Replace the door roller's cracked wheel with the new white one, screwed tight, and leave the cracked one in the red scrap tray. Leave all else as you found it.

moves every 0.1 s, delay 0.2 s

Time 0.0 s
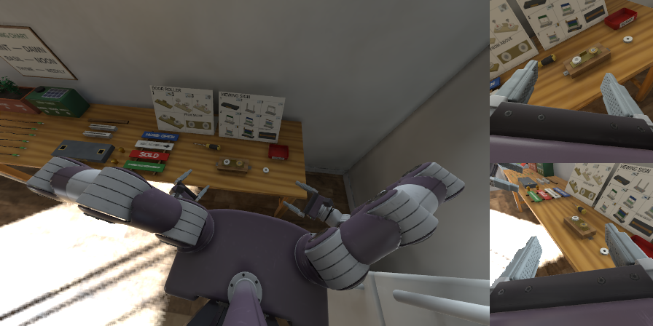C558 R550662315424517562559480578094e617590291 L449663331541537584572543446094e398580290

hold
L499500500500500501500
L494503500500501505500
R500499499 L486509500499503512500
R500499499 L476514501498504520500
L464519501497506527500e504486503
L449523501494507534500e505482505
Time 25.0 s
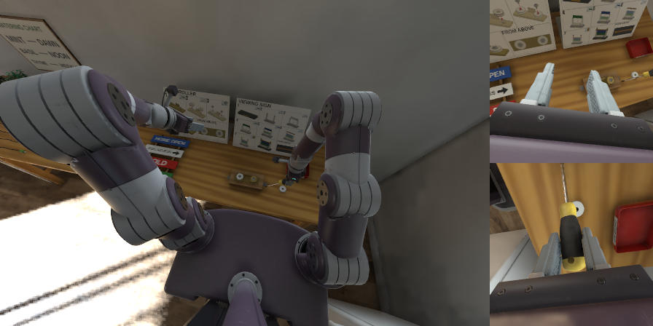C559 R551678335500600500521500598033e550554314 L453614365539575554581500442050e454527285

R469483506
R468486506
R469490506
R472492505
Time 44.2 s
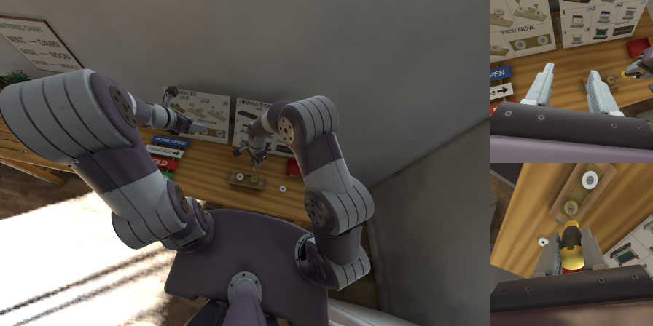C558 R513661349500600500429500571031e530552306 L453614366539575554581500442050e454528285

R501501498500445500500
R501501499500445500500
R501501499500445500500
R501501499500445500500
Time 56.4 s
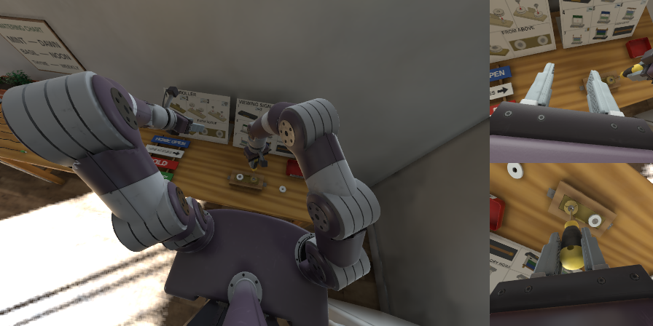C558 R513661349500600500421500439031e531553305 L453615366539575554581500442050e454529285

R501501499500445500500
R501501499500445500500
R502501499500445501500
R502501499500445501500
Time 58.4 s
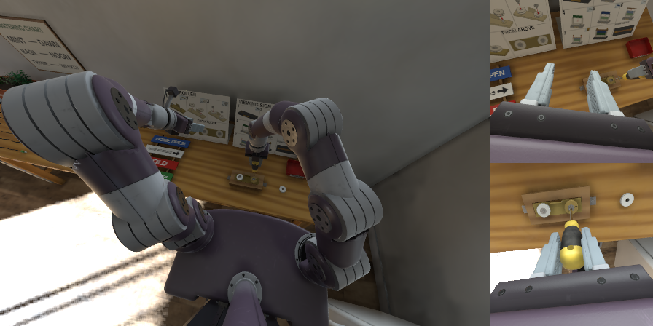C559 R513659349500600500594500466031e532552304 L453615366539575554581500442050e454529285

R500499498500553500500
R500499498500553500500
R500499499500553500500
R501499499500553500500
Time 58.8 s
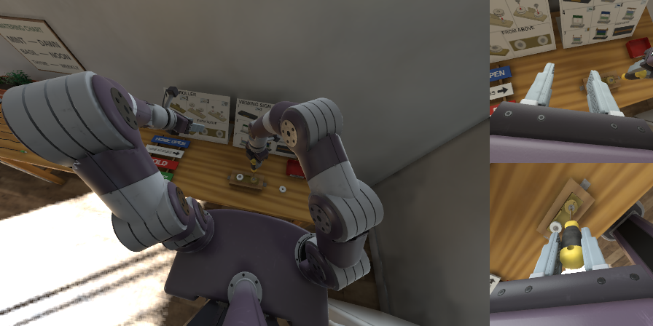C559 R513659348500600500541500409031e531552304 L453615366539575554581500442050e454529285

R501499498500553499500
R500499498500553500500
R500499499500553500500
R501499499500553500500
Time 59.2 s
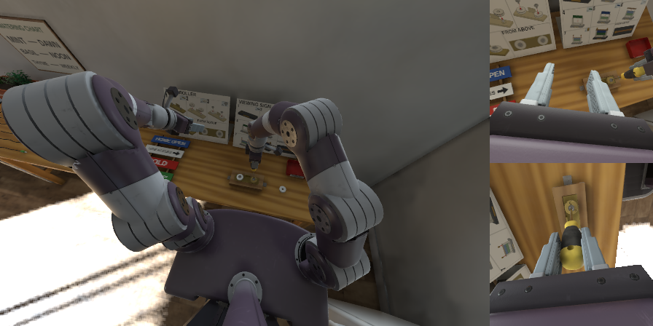C559 R513659348500600500462500408031e531552304 L453615366539575554581500442050e454529285

R501499499501554500500
R500499499501554500500
R500499499500553500500e499498503 Le500501500
R501499499500553500500
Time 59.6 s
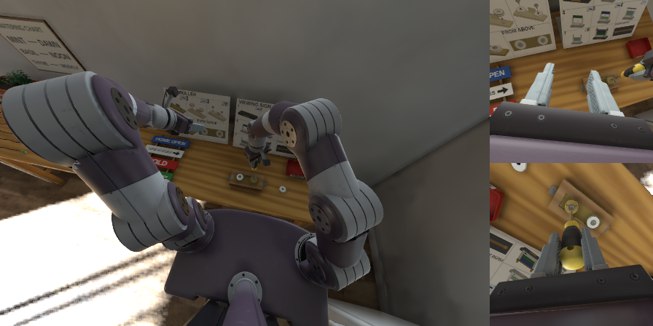C559 R513659349500600500406500465031e531552304 L453615366539575554581500442050e454529285

R501499499501553500500
R501499499501553500500
R501498499500553500500
R501498499500553500500
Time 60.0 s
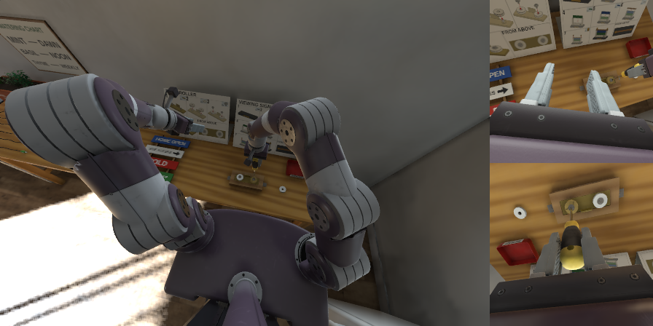C559 R513660349500600500410501544031e531552305 L453615366539575554581500442050e454529285

R501499500501553500500
R501499500501553500500
R501499499501553500500
R501499498501549500500
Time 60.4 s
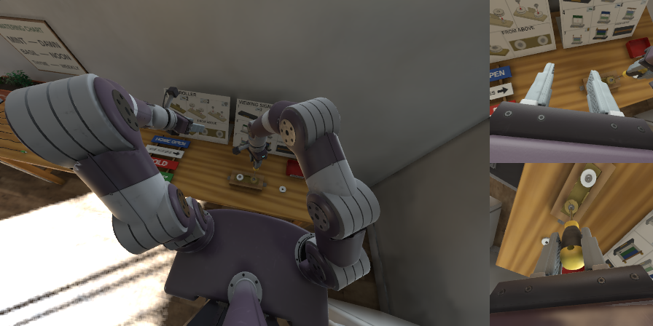C559 R513660349500600499470501595031e531552305 L453615366539575554581500442050e454529285

R500502498501531500500
R500505499500507500500
R500504499500479500500
R501501499500457500500
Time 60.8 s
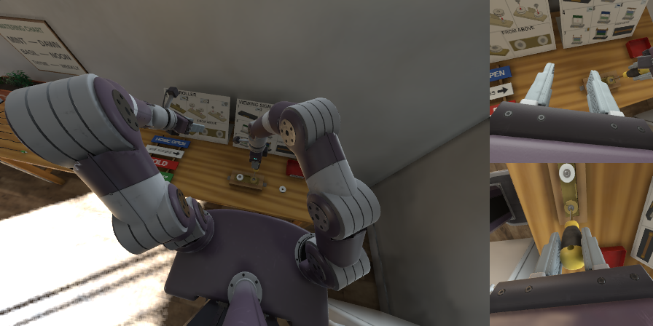C559 R513661349500600500515500599031e531553306 L453615366539575554581500442050e454529285

R501501499500447500500
R501501499500445500500
R501501498500445500500
R501501498500445500500
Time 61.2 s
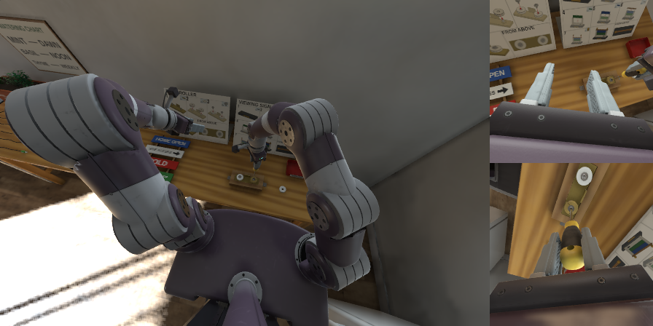C558 R513661349500600499446501584031e531553306 L453615366539575554581500442050e454529285

R501501499500445500500
R501501499500445500500
R501501499500445500500
R501501498500445500500
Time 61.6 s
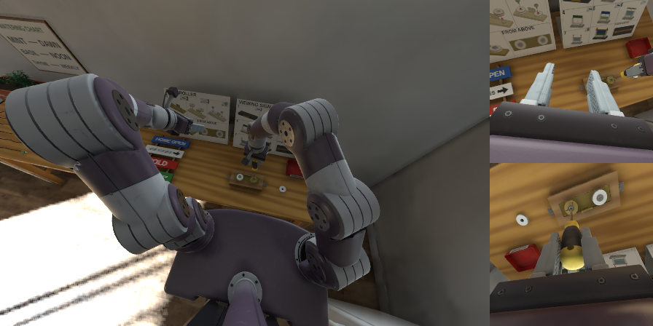C558 R513661349500600500402500517031e531553306 L453615366539575554581500442050e454529285

R501501498500445500500
R501501499500445500500
R501501499500445500500
R502501499500445500500
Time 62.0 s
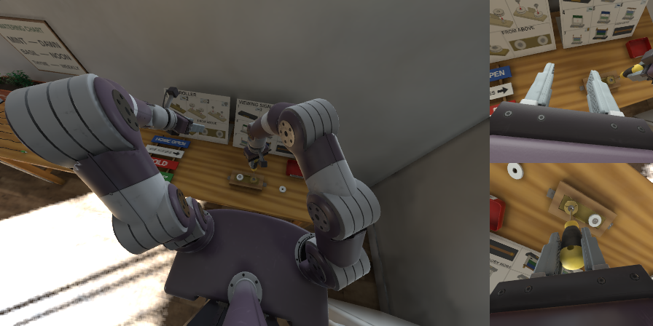C558 R513661349501600500421500439031e531553305 L453615366539575554581500442050e454529285

R502501499500445501500
R502501499500445500500
R501501499500445500500
R501501499500445500500
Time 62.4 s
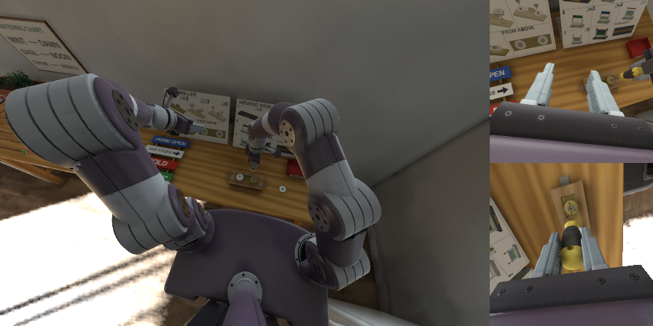C558 R513661348500600500491500400031e531553305 L453615366539575554581500442050e454529285

R501501499500445500500
R502501499500445500500
R502501499500445500500
R501501499500445500500
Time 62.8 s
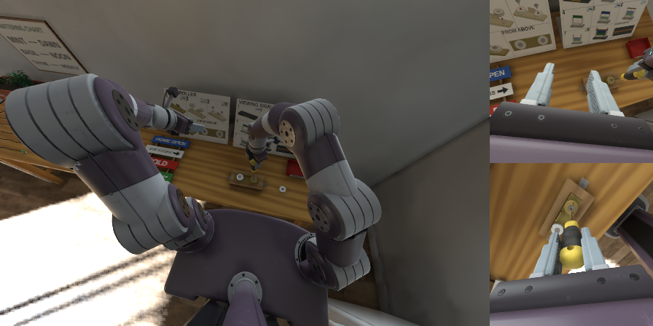C558 R513661349500600500567500426031e531553305 L453615366539575554581500442050e454529285

R501501499500446500500
R501501499500449500500
R501501499500468500500
R501501499500488500500
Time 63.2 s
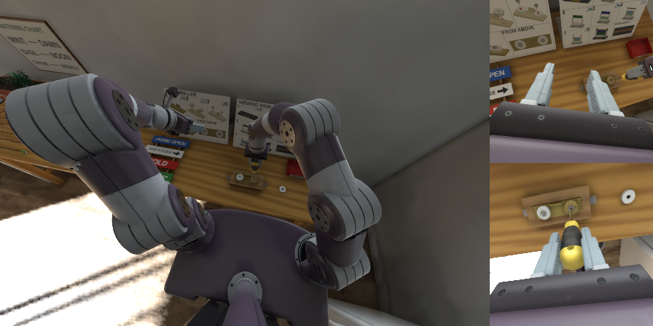C558 R513661349500600500600500497031e531553305 L453615366539575554581500442050e454529285

hold
hold
R501498499500504500500
R501495499500512500500
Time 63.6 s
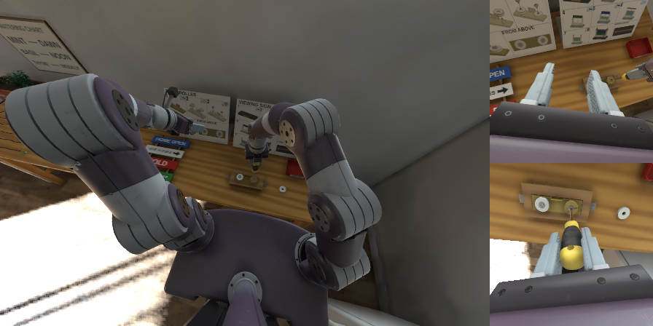C558 R513661349500600500600500507031e531553305 L453615366539575554581500442050e454529285

R501494499500528500500
R501497498500544500500
R501498498501551500500
R501499498501553500500
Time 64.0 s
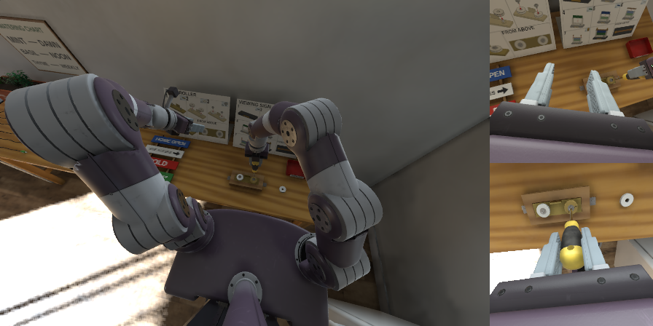C559 R513660349500600500594500466031e531552304 L453615366539575554581500442050e454529285

R500499498500553500500
R500499499500553500500
R500499499500553500500
R500499498500553500500
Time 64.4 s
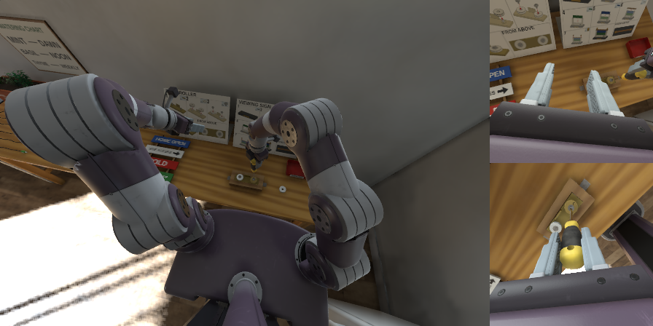C559 R513660349500600500540500408031e531552304 L453615366539575554581500442050e454529285

R501499498500553500500
R501499498500553500500
R500499499500553500500
R500499499500553500500
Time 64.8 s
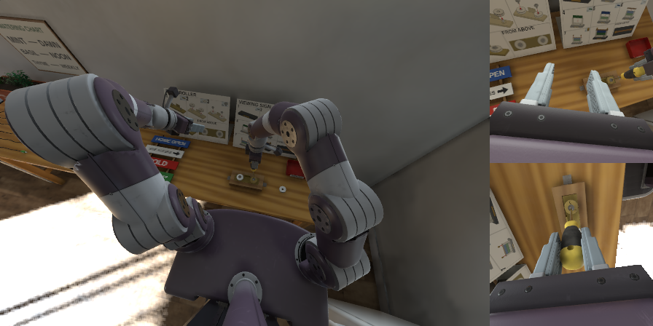C559 R513660348500600500461500408031e531552304 L453615366539575554581500442050e454529285

R500499499500553500500
R501499499501553500500
R501499499501553500500
R500498499500553500500
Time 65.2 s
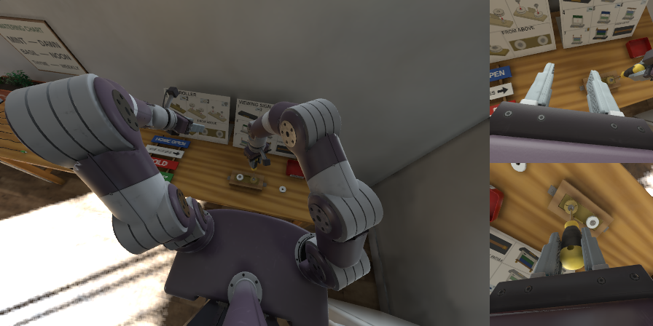C559 R513660349500600500406500465031e531552304 L453615366539575554581500442050e454529285

R500498499500553500500
R501499499500553500500
R501499500501553500500
R501499500501553500500
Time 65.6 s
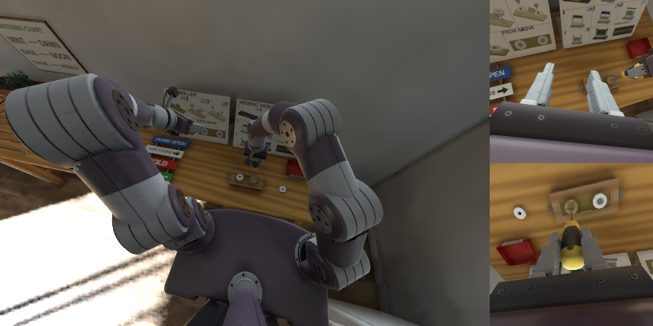C559 R513660349500600499410500544031e531553304 L453615366539575554581500442050e454529285

R501499499501553500500
R501499499501553500500
R501499499500553500500
R501499499500549500500
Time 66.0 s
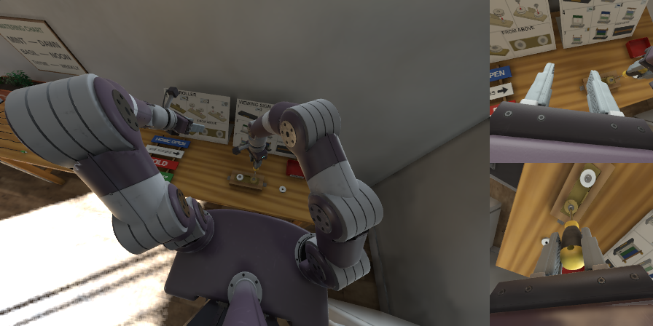C559 R513660349500600500470500595031e531553304 L453615366539575554581500442050e454529285

R501502499501530500500
R501505498501507500500
R500504498500479500500
R500501499500457500500
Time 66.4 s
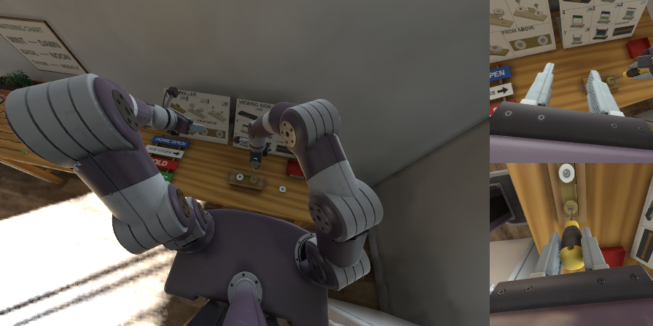C559 R513661349500600500515500599031e531553305 L453615366539575554581500442050e454529285

R501501499500447500500
R501501498499445500500
R501501498499445500500
R501501498500445500500
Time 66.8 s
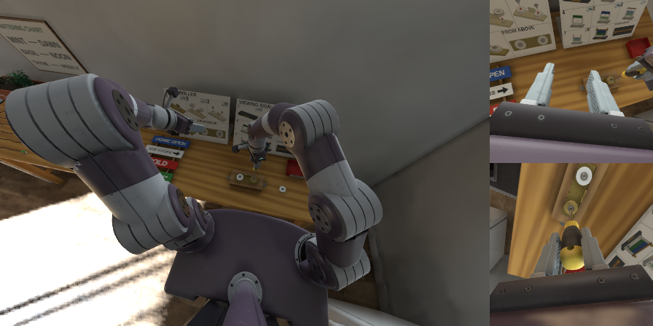C558 R513661349500600500446500584031e531553305 L453615366539575554581500442050e454529285

R501501498500445500500
R501501498500445500500
R501501499499445500500
R501501499499445500500
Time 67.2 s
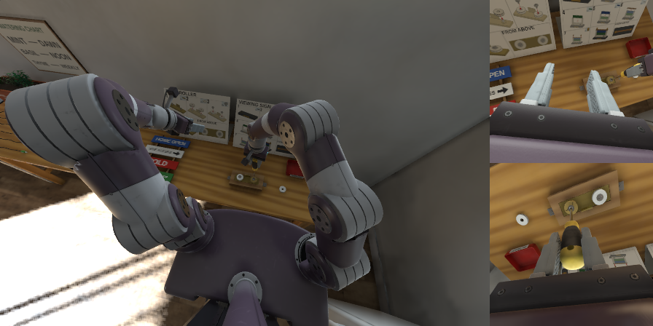C558 R513661349500600500402500517031e531553305 L453615366539575554581500442050e454529285

R501501498500445500500
R501501498500444500500
R501501499500445500500
R502501499500445500500
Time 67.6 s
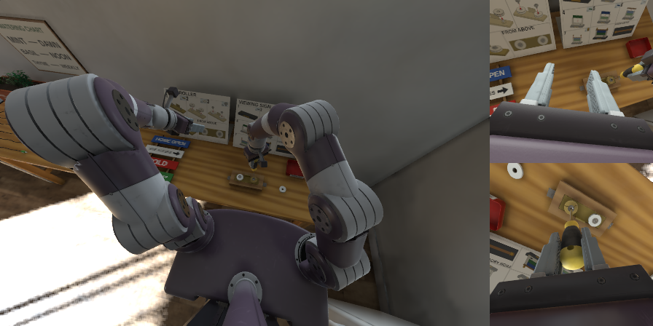C558 R512661349500600500421500439031e531553305 L453615366539575554581500442050e454529285

R502501499500445500500
R502501499500445500500
R502501499500445500500
R501501499500445500500
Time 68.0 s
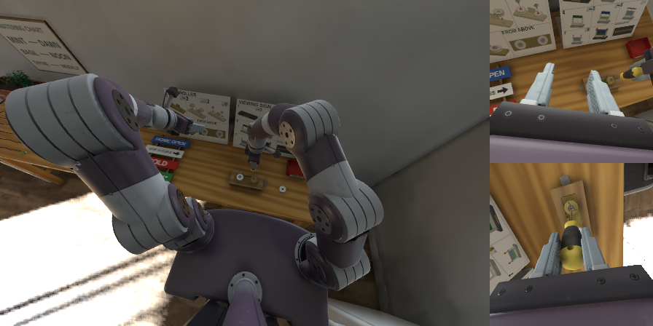C558 R513661349500600500491500400031e531553305 L453615366539575554581500442050e454529285

R501501499500445500500
R501501499500445500500
R502501499500445500500
R502501500500445500500
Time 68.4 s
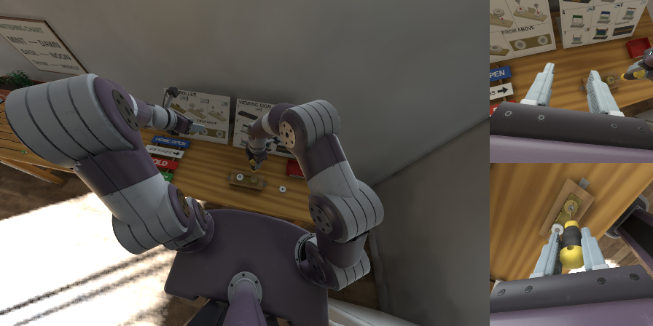C558 R513661349500600500567500426031e531553305 L453615366539575554581500442050e454529285

R501501500499445500500
R501501499500448500500
R501501498500468501500
R501501499500488500500
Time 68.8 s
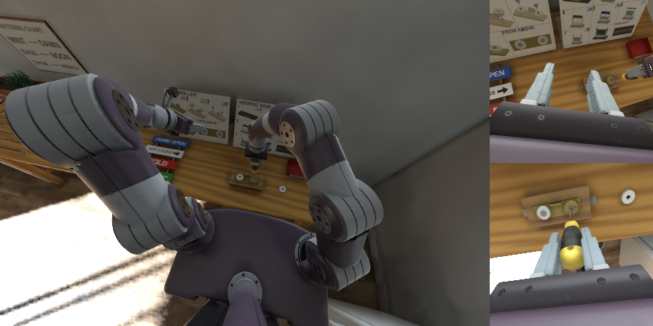C559 R513661349500600500600500497031e531553305 L453615366539575554581500442050e454529285

R501501499
hold
R501500498 L502501499
R502492498500501501500 L509508497500504500500
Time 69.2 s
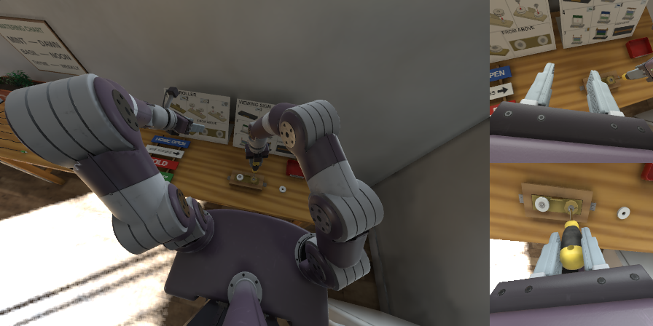C559 R513661349500600500600500507031e531553305 L453615366539575554581500442050e454529285

R505483498500502501500 L516518494500508500500e496503511
R512482498501507502500 L524528492501511500500e494507518
R518486496502512504500 L530535490501514499500e494511524
R523489495502515505500 L532539489500515499500
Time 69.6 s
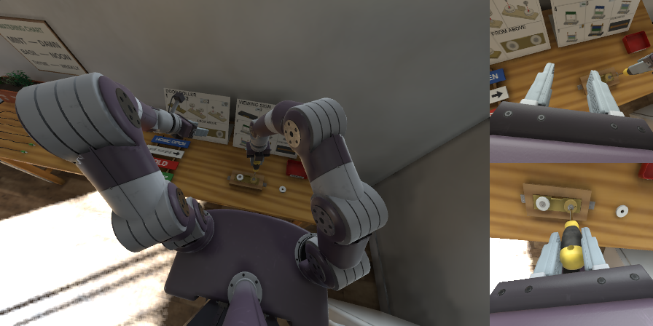C559 R515656348498600501600502502031e534550302 L460623364544575550574500433050e453531290

R525490495502517506500 L533540489501515499500
R526491496502517506500 L533540488501516499500
R526491495502517505500 L532539488501516500497
R525491495502517505500 L532539488501515499500
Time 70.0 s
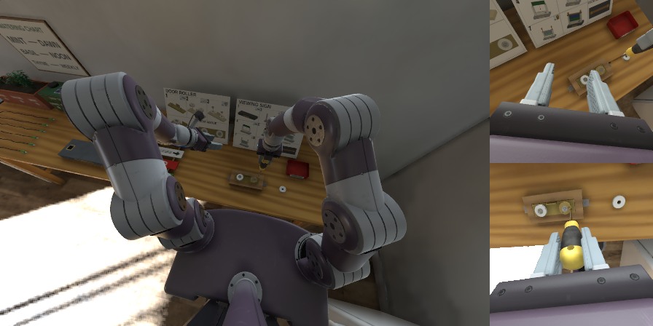C559 R526652347490599506597511477031e542544297 L474641360556574538557499418050e451539303

R525491496502517506500 L532540488501515499500
R525491496502517506500 L531540488501516499500
R526491495502517505500 L531540488500516500500
R526491495502517505500 L532540488500515500500
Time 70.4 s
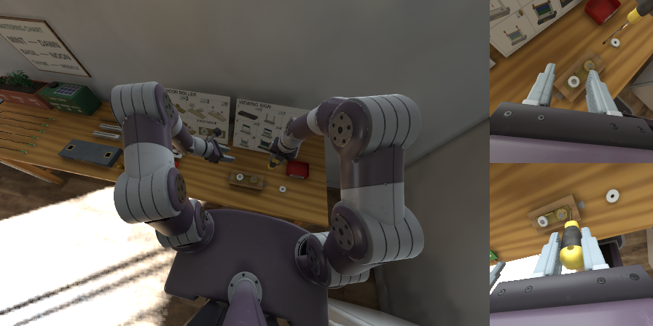C559 R537648345483598513586521454031e550540292 L487659355564573524535500406047e454552316

R526491496502517506500 L531540488501515499500
R526491496502517506500 L530540488501515499500
R525491496502517505500 L530539489501515499500
R525491496502518505500 L527536491501512499500
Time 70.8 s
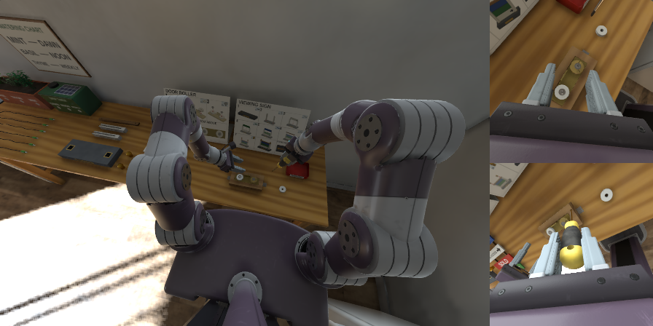C559 R548644344479595522569530434031e556537286 L501677350569572508512499401047e461568328

R526490496502518506500 L523533493501508500500
R526490495502517506500 L519530495501505500500
R526491495502517505500 L516526497
R526491496502517505500 L512520498
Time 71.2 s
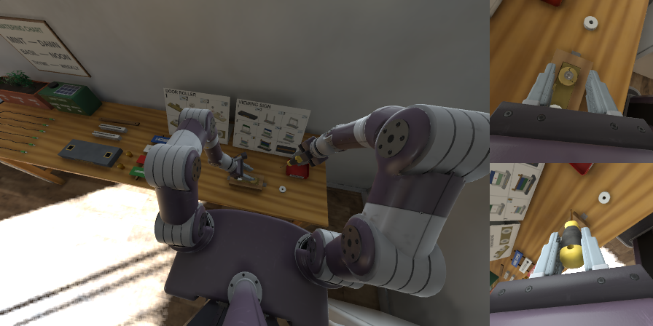C559 R559640342477592531545538419031e560536280 L511692347570572498498500400047e468583333

R526491496502517505500 L508514500
R526491496502517505500 L504507500
R525491496502517506500 L501501500500500500500
R526490496502518506500
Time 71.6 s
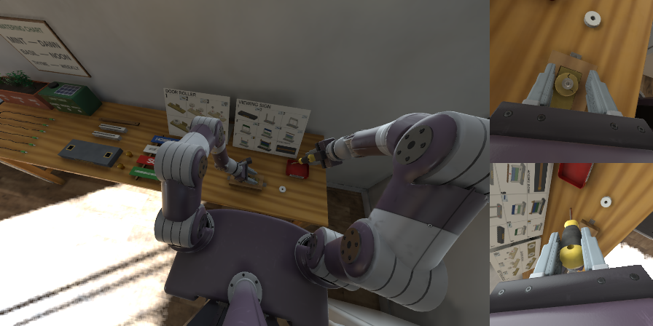C559 R571637341479589540520544412031e563535275 L515699347570572498497500400047e472590334

R527491496502518505500 L499499499
R526491496502517505500
R526490496502517505500
R527490496502517505500
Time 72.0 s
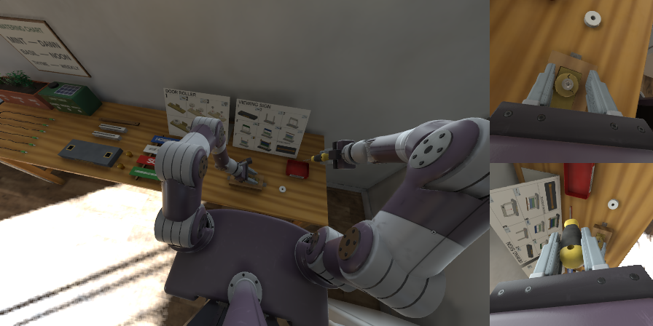C559 R583633339482586548491547412031e566534271 L515699347570572498497500400047e472590334

R527491496503517506500
R527491496503518506500
R527491496502518505500
R526490496502517505500
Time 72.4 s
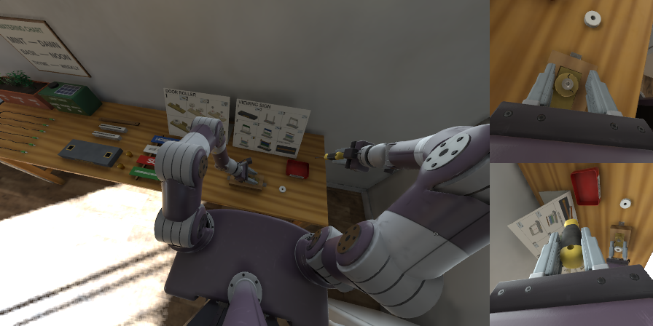C559 R595629338488583555464548420031e568534269 L515699347570572498497500400047e472590334

R526490496502517505500
R527491495502518505500
R527491495502518506500
R527491495502517506500
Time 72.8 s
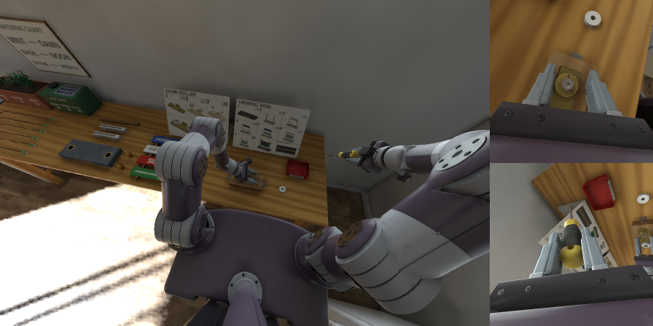C559 R607625336497580560441546434031e570533267 L515699347570572498497500400047e472590334

R527491495503517505500
R527491495503518505500
R527490495502517505500
R525490495502516505500
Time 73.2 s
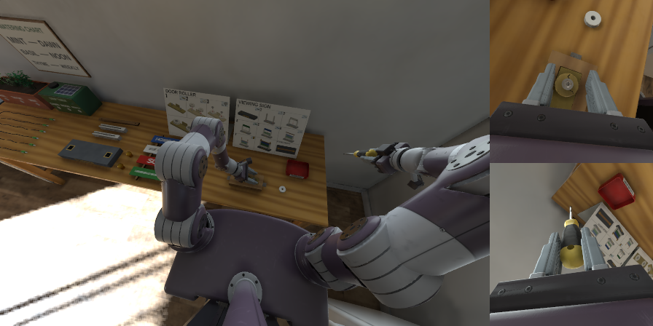C559 R619622334506578562421542455031e573533266 L515699347570572498497500400047e472590334

R522492495502515505500
R516494496502511503500
R510496498501506502500
R504497499500503501500
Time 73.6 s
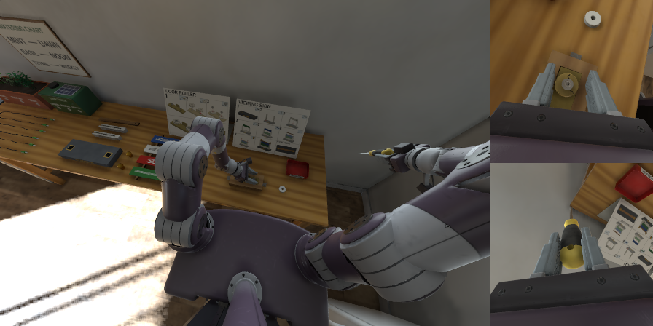C559 R629619333513577562411537473031e575533266 L515699347570572498497500400047e472590334

hold
hold
hold
hold
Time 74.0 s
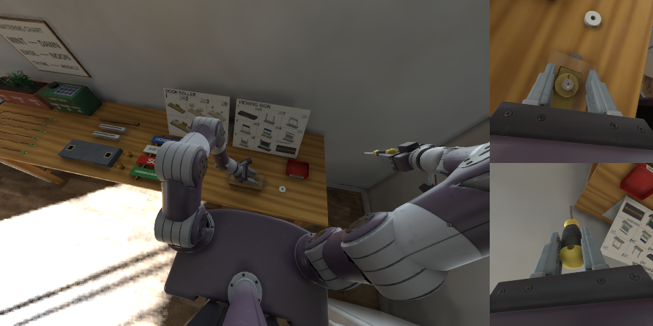C559 R630618333514577562410536476031e575533266 L515699347570572498497500400047e472590334

R498498499 L499499500
R497498499
hold
R499499499501501500500
hold
R499499499
